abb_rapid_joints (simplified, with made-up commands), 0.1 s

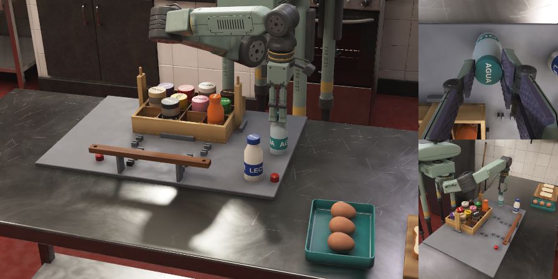R joints 17 114 -74 104 -63 98 -12, 559 293 1009, 0 0 -100, 97 25 0, 30. Torso joints 613. Base. Camera 1924 971 1738, -74 -49 -47, -54 84 -3
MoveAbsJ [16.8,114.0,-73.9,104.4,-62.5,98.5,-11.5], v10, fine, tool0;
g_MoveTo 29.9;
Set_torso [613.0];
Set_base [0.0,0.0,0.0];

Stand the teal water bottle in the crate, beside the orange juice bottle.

MoveAbsJ [16.9,115.7,-71.8,101.9,-60.6,100.9,-12.6], v150, fine, tool0;
g_MoveTo 24.3;
Set_base [-0.1,0.0,0.0];
